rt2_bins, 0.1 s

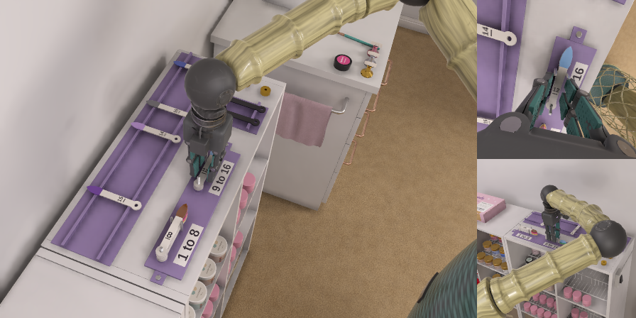R 670 44 37, 0 0 -100, -95 -32 0, 24. Camera 289 515 862, 33 -51 -79, -77 -63 9

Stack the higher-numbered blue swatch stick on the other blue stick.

0 128 128 129 128 128 128 199
